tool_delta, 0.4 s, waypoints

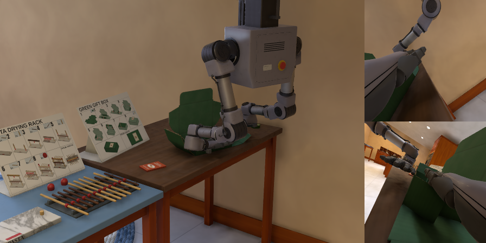R 241 891 2628, -38 80 -47, -77 -55 -33, 30, tips 55 104 74, 30 143 97, 5 154 102, -20 145 98, -44 122 86. L 216 904 2461, 49 82 31, -60 57 -55, 29, tips 56 -104 74, 30 -143 97, 5 -154 102, -20 -145 97, -44 -121 85. Base. Camera 1707, 0 28 96, 100 0 0

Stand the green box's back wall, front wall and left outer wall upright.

R496506517501495498500t500500500i500500500m500500500r500500500l502494507 L501500500500500499501i500500500m500500500r500500500l500499499 B500500500
